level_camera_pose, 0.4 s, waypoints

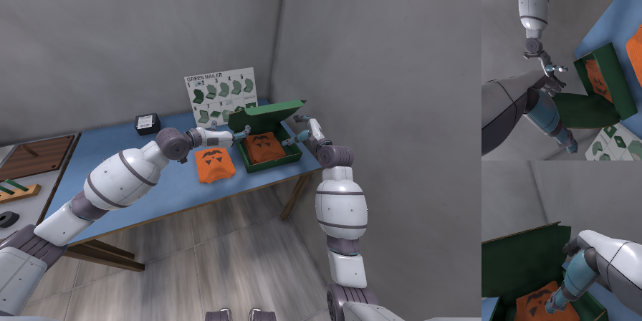R 237 486 588, -59 56 58, 47 -34 81, 119, tips 21 -13 151, 30 130 153, 6 130 154. L -45 428 537, 28 20 94, -95 -6 30, 119, tips 21 14 152, 30 -130 154, 6 -130 155. Base. Head 0 50. Camera 1457, 0 77 64, 100 0 0
R559622397441556558547466581119t500500500i500500500m500500500 L489607384528520594405494530119t500500500i500500500m500500500 B500500500 E500500

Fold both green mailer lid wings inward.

R565614403443526578575479563119t499500500m500499500 L498607386513509599401496513119t500499500
